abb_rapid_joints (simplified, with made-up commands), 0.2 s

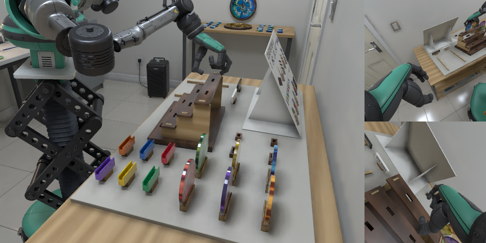R joints 61 62 -54 114 44 -88 50, 515 -292 196, -5 -18 -98, 98 -17 -2, 33, tips 16 14 109, 16 80 110, 6 43 73, -10 40 64, -21 39 59. L joints 64 60 -21 65 97 -101 -26, 501 429 315, -22 -31 -92, -82 57 0, 40, tips 15 -19 125, 23 -74 125, 6 -74 125, -10 -40 66, -22 -39 59. Torso joints 288. Base. Camera 243 -1166 501, 18 87 -46, 98 -19 1
T_ROB_R: MoveAbsJ [61.3,61.7,-54.1,114.0,43.6,-87.5,49.9], v10, fine, tool0;
T_ROB_R: g_MoveTo 32.6;
T_ROB_R: Set_thumb [15.7,14.1,109.0];
T_ROB_R: Set_index [15.5,79.9,109.9];
T_ROB_R: Set_middle [6.0,43.4,73.4];
T_ROB_R: Set_ring [-9.9,40.2,63.5];
T_ROB_R: Set_little [-21.2,39.3,58.6];
T_ROB_L: MoveAbsJ [63.6,59.9,-21.2,64.7,96.7,-101.1,-26.0], v10, fine, tool0;
T_ROB_L: g_MoveTo 40.0;
T_ROB_L: Set_thumb [14.8,-19.0,124.6];
T_ROB_L: Set_index [23.4,-73.8,125.4];
T_ROB_L: Set_middle [6.2,-74.2,125.3];
T_ROB_L: Set_ring [-9.7,-40.5,66.1];
T_ROB_L: Set_little [-21.7,-38.9,59.3];
Set_torso [287.8];
Set_base [0.0,0.0,0.0];

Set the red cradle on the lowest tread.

T_ROB_R: MoveAbsJ [60.3,64.2,-53.0,114.7,47.4,-80.3,41.0], v50, fine, tool0;
T_ROB_R: g_MoveTo 33.0;
T_ROB_R: Set_thumb [14.8,13.8,109.5];
T_ROB_R: Set_index [15.2,79.1,109.3];
T_ROB_R: Set_middle [6.0,43.3,73.7];
T_ROB_R: Set_ring [-9.9,40.2,65.5];
T_ROB_R: Set_little [-21.3,39.5,59.5];
T_ROB_L: g_MoveTo 40.2;
T_ROB_L: Set_thumb [14.7,-18.8,124.6];
T_ROB_L: Set_ring [-9.8,-40.6,65.7];
T_ROB_L: Set_little [-21.5,-38.9,59.3];
Set_base [0.1,0.0,0.0];
